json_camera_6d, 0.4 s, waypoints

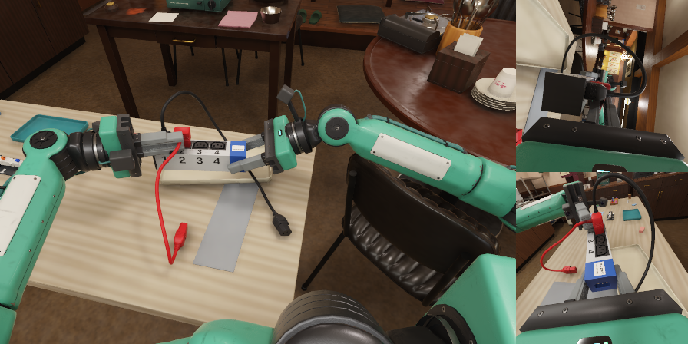R -46 -28 654, -91 28 29, 0 -71 70, 45. L -151 -57 599, 97 -14 22, 6 -70 -71, 9. Camera 552, 0 -70 -71
{"right": {"position": [-0.046, -0.028, 0.654], "rotation": [-0.404, -0.640, -0.654, -0.003, -0.714, 0.700], "gripper": 0.045}, "left": {"position": [-0.151, -0.057, 0.599], "rotation": [-0.252, -0.698, 0.670, 0.059, -0.702, -0.709], "gripper": 0.009}}

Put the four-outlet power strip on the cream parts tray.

{"right": {"position": [-0.046, -0.029, 0.651], "rotation": [-0.386, -0.640, -0.664, -0.010, -0.717, 0.697], "gripper": 0.035}, "left": {"position": [-0.151, -0.056, 0.601], "rotation": [-0.252, -0.691, 0.678, 0.046, -0.708, -0.704], "gripper": 0.000}}
